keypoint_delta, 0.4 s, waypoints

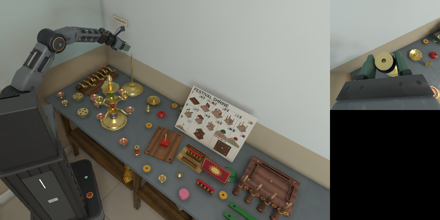R -195 742 1333, 69 55 47, 56 -1 -83, 48. Base. Camera 1879, 7 70 71, 100 -9 0

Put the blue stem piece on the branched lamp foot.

R502506475493501504494501517 B500500499
